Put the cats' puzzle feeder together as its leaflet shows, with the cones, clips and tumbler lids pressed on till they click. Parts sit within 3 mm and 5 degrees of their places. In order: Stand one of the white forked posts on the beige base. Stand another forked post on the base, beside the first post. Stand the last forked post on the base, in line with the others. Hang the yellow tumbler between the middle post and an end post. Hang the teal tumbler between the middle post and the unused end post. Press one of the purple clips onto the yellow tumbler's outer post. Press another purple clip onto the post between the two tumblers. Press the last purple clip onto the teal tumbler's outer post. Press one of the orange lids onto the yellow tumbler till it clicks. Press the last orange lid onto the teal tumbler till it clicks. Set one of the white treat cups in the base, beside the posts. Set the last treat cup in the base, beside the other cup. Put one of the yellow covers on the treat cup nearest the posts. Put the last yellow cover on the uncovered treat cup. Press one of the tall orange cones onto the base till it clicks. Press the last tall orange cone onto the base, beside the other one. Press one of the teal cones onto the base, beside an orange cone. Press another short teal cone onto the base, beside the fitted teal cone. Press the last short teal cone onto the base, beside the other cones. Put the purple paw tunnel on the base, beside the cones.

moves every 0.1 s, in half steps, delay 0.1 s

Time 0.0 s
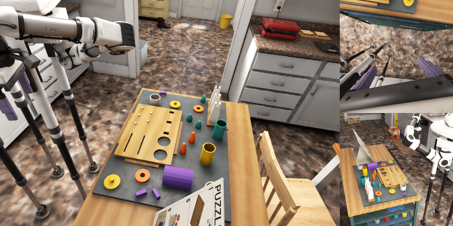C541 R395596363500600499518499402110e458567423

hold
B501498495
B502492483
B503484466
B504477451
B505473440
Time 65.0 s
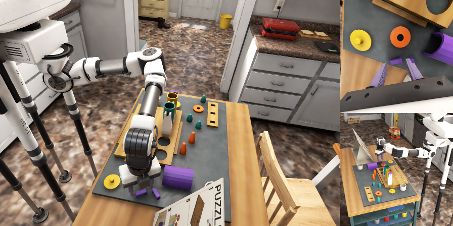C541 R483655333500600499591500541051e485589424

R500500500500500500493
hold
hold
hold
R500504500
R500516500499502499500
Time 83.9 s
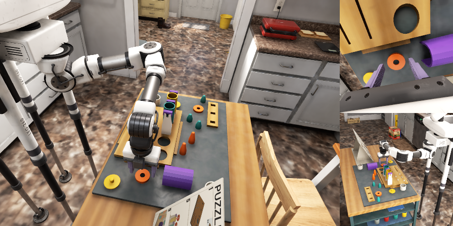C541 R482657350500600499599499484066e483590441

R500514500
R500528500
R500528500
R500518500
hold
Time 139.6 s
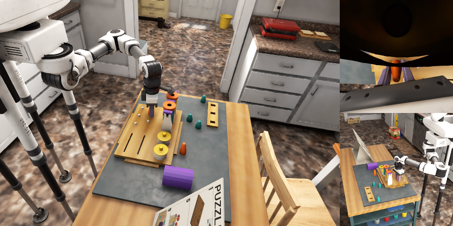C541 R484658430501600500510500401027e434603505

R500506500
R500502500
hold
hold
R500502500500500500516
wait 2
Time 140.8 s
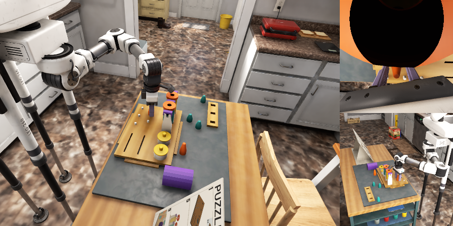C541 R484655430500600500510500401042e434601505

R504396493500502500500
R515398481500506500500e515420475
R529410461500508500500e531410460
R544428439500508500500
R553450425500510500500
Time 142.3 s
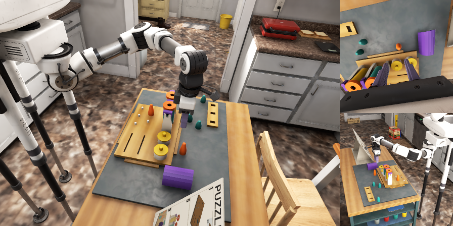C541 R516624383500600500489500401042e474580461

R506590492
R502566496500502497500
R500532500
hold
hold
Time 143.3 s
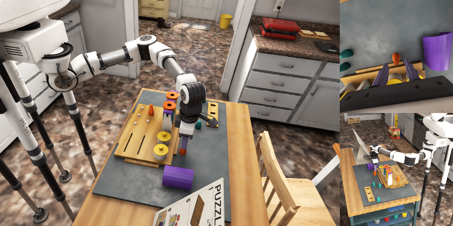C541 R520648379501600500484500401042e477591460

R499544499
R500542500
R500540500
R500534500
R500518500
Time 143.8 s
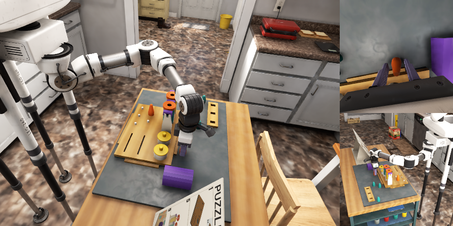C541 R520660379501600500484500401042e478597460

R500506500
R500500500
hold
R500500500499500501460
R500500500499500501460
R500500500500500500460
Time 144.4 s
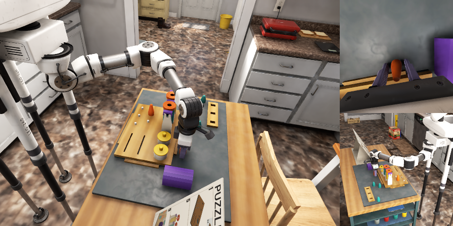C541 R520662379501600500484500401042e478598460

hold
hold
R500500500500500500471
R500496500
R500474500
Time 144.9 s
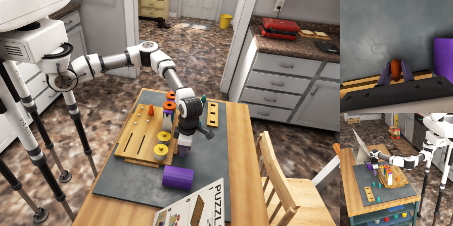C541 R520662379501600500484500401027e478598460

R496446501
R484424501
R470414501
R443424502
R418444501
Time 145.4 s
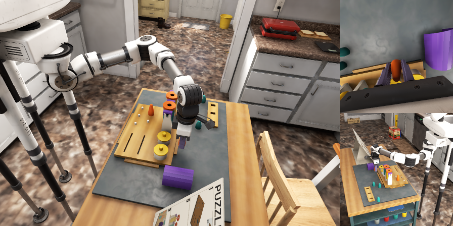C541 R517647379501600499484499401027e476590461

R402472505
R397494511501500501500e474478533
R402506530
R413510556
R437510582
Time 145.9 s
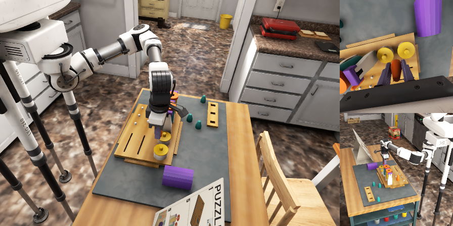C541 R492640383501600500484500401027e469583471

R461512598
R479516603
R489522599
R495530582
R496538559
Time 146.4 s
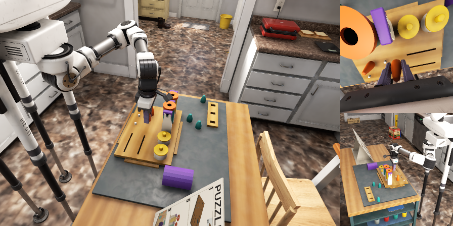C541 R482644407501600500484500401027e451588493

R498542535
R500540514
R501524504
R500508500
hold
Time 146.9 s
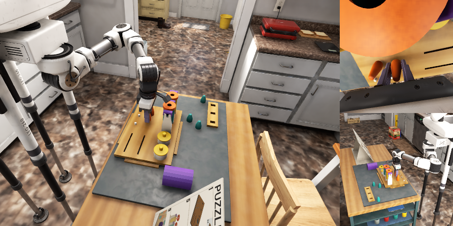C541 R482653416500600500484500401027e444593499

hold
R500500500
R500502500
R500506500
R500508500
R500510500
R499512501
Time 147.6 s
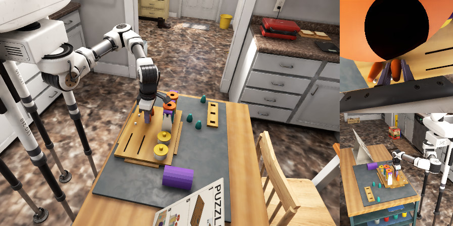C541 R482655416501600500484500401027e444594499

R500512500
R500512500
R500512500
R500512500
R500516500
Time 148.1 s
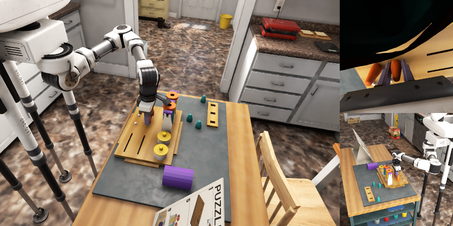C541 R482657416501600500484500401026e445595499

hold
hold
R499508501
R499504501
R500502500
R500500500
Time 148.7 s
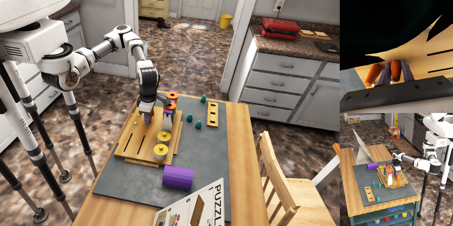C541 R482658416501600500484500401026e444595499

hold
hold
R499500501500500500515
hold
hold
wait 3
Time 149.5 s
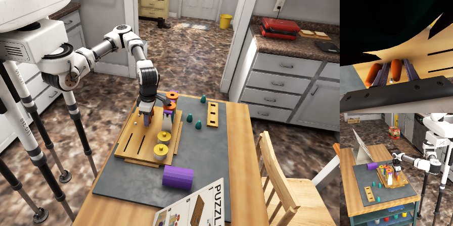C541 R482658416501600500484500401041e444595499

R501486499
R501454499
R504424499500504500500
R507406502500506500500
R514400500500506500500
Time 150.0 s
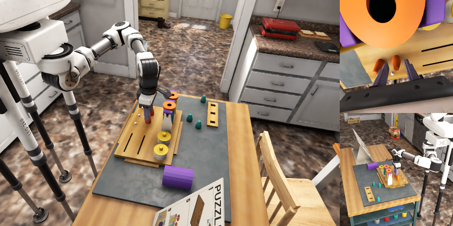C541 R482646416501600500482500402041e444591499

R523400500500506500500
R535406499500508500500
R554414501500508500500
R574436502501508501500
R592468501501510501500
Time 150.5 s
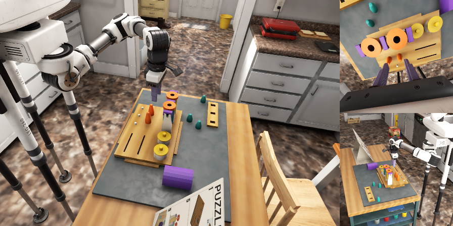C541 R492621416501600500475500403041e446581494

R603496501500510500500e547502463
R605514502500510500500e546510464
R603524504500510500500e547518463
R602532502500508500500e548522460
R599544502500508497500
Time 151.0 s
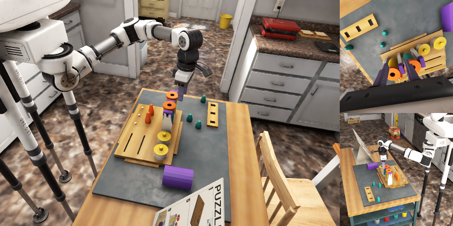C541 R516621417500600500467500406041e458582484

R590558502500508497500
R574574502501508499500
R554588501501506499500
R535592502500506497500
R520584500
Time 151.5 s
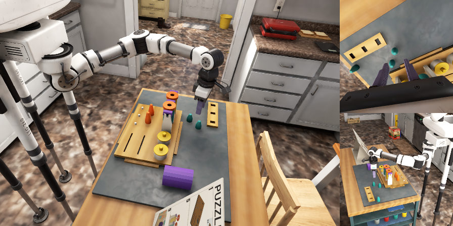C541 R538639417500600500460500408041e469591475

R506562500
R500532500500502500500
hold
R500500500
hold
R500506500
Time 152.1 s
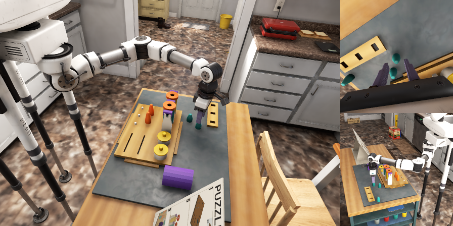C541 R539650417500600500458500409041e470598475

R500522500
R500536500
R501542499
R500542500
R500538500
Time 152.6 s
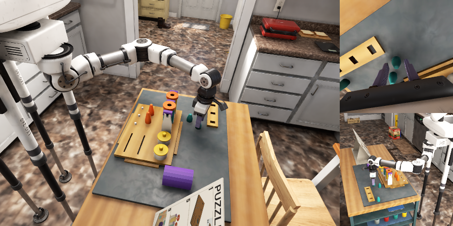C541 R540657417500600500458500409041e470601475

R500526500
R500514500
hold
hold
hold
R500500500501500499460
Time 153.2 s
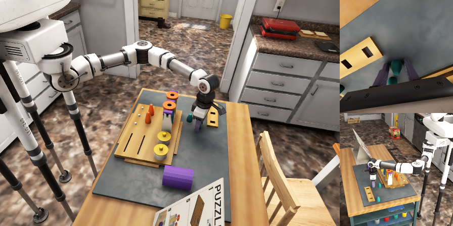C541 R540662417500600500458500409041e470604476

R500500500501500499460
R500500500500500500460
hold
hold
R500500500500500500469
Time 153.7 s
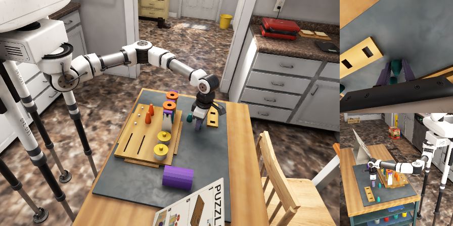C541 R540662417501600500458500409027e470603476

hold
hold
R500488500
R497462503
R493438515
R485424536
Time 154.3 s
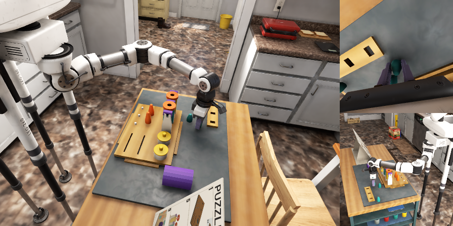C541 R539659417501600500458500409027e470602476

R476428559499500501500
R466446580
R458468592
R455484598
R450494598
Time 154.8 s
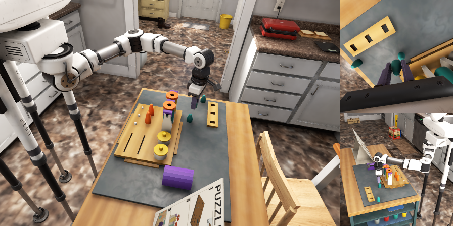C541 R532643434501600499458500409027e459594488

R440496593
R426496576
R410494550
R399494519
R394494488
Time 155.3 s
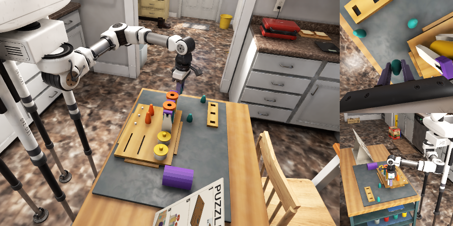C541 R517642455501600500458500409027e437594503

R397496465
R401498451
R405504444
R409514443
R422528450
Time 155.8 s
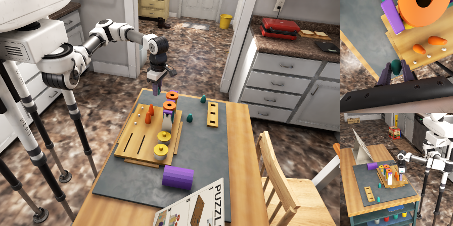C541 R487641447501600500458500409027e421593509

R441542462
R465548475
R483546488
R493534496
R497516497
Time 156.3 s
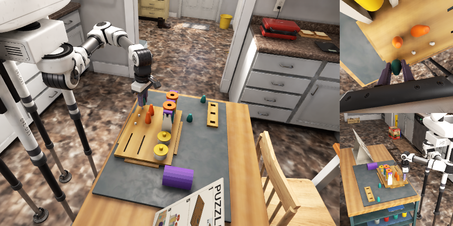C541 R473652439500600500459500409027e418598511

hold
R500500500
hold
R500502500
R500504500
R500508500
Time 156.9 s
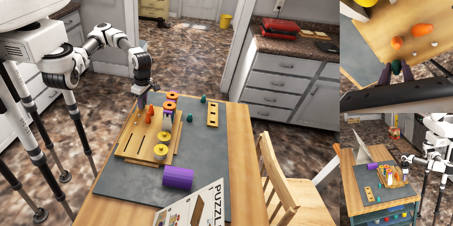C541 R473654439500600500458500409027e418599511

R500510500
R500510500
R500510500
R500512500
R500512500
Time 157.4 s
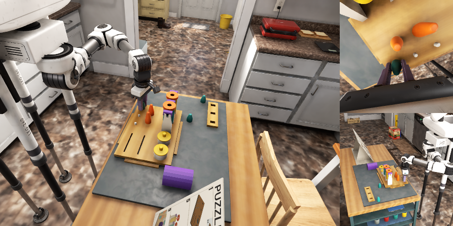C541 R473657439500600500458500409027e418600511

R500512500
R500514500
R500516500
R500516500
R500512500
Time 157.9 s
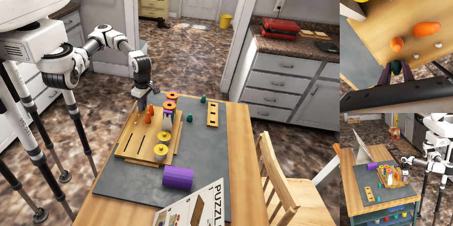C541 R473658439500600500458500409027e418601511

R500506500
R500502500
R500500500
hold
hold
R500500500500500500515
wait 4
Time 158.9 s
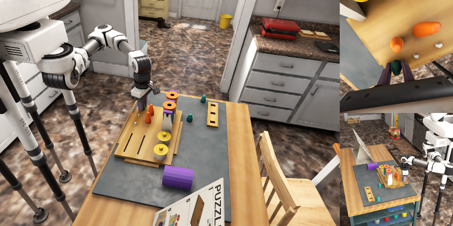C541 R473658439500600500458500409027e418601511

hold
R500488500
R500458500
R504430504500498500500
R513414510500496500500
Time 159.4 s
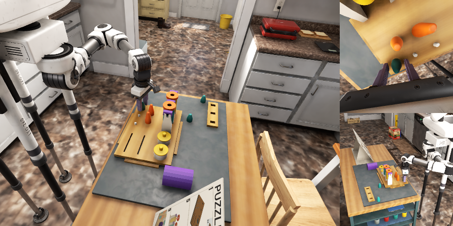C541 R473654439500600500458500409042e418599511

R528418520500492500500
R553442541500488500500
R572470555500486500500
R584492561500484500500
R586504558500482500500
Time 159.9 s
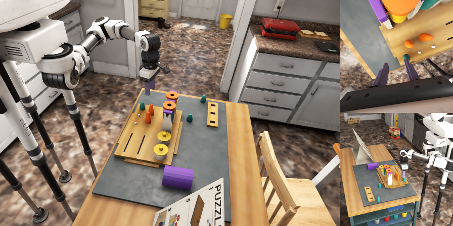C541 R481637445501600500465500406042e419591509

R588510557501480501500
R591514551503480500500
R595514544501480499500
R601514536501480499500
R603514529501480499500
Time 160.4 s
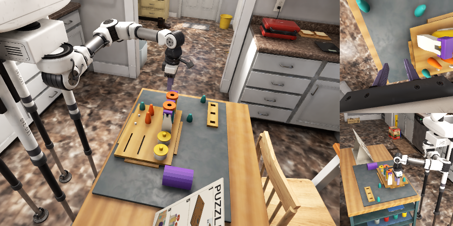C541 R507638461500600499483499401042e430592506

R604514519501480499500
R606516512501480499500
R605516508501482499500
R603520506501484499500
R593528505501486499500
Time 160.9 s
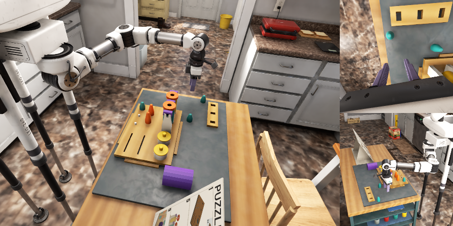C541 R532641466500600499500499400042e450594495

R569542503501490499500
R542544501503492497500
R520526500
hold
hold
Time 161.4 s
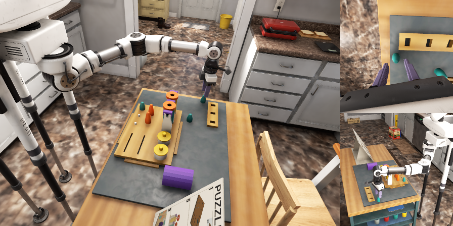C541 R551649467500600500510500401042e462598485

R501516501
R503532500
R503542500
R500544500
R500542500
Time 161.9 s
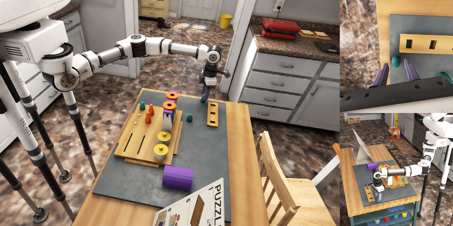C541 R551655467501600501510500400042e462601485

R500534500
R500518500
R500506500
hold
hold
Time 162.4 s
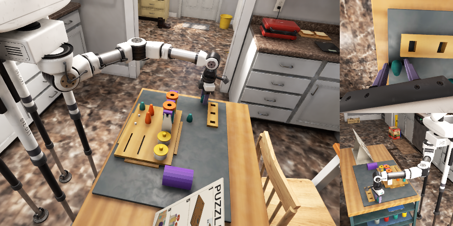C541 R551662467501600501510500400042e462604485

R500500500500500500460
R500500500500500500460
R500498500500500500460
hold
R500500500500500500468
hold
R496488498
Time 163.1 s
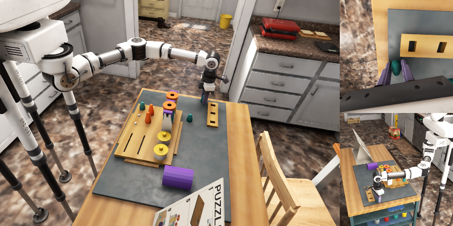C541 R551662467501600501510500400026e462604485

R489466497500502500500
R470450495
R446446490500504500500
R425452486500506500500
R413460481499506501500
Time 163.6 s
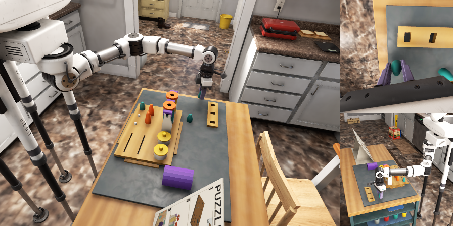C541 R547654466501600501509501400026e457599490

R404468478499506501500
R402472475499508501500
R402476472500508503500
R405476467500508503500
R406476463499508501500
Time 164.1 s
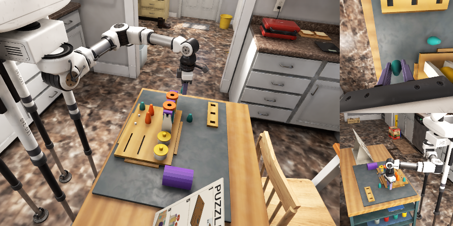C541 R520644459502600501502501400026e440594502

R409474457499508501500
R413474450499508501500
R416476444500508503500
R419478439500508503500
R422478436499508501500
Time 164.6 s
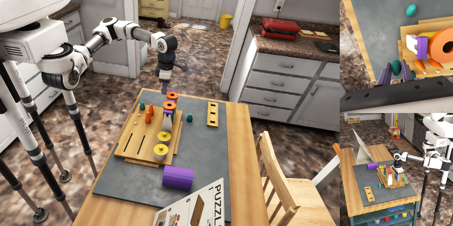C541 R496638447501600501494501400026e428589506

R425484433499508501500
R425498431499508501500
R433522436499508501500
R447548448499506501500
R464562462499504501500
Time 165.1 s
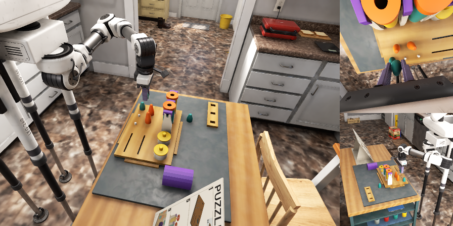C541 R476637430501600501487501401026e427586506

R479564478499504501500e513518499
R490556490
R497546497500502500500
R499530499
R500514500
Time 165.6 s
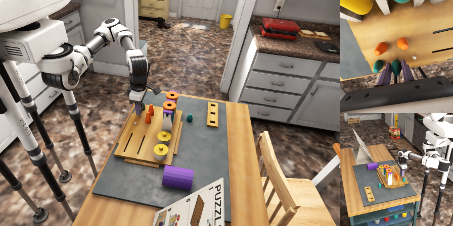C541 R471652425500600501484501401026e430591506

R500502500
hold
hold
R500502500
R501504501
R501506501
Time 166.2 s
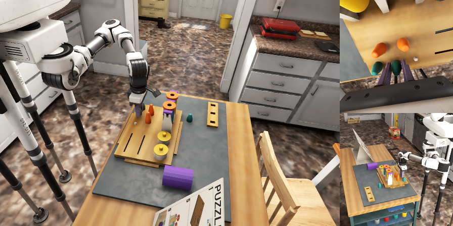C541 R471654425500600501484501401026e430592506

R500510500
R500512500
R500510500
R500510500
R500512500
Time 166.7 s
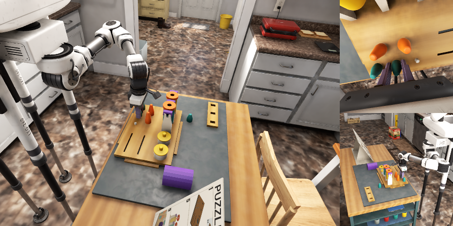C541 R471657425500600501484501401026e431593506

R500512500
R500514500
R500516500
R500516500
R500512500
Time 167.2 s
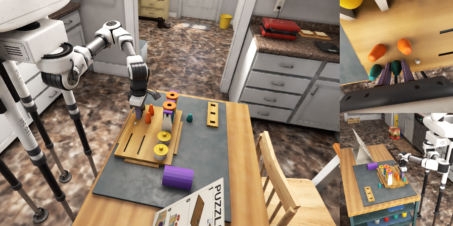C541 R471658425500600501484501401027e431594506

R500506500
R500502500
R500500500
hold
hold
R500500500500500500516
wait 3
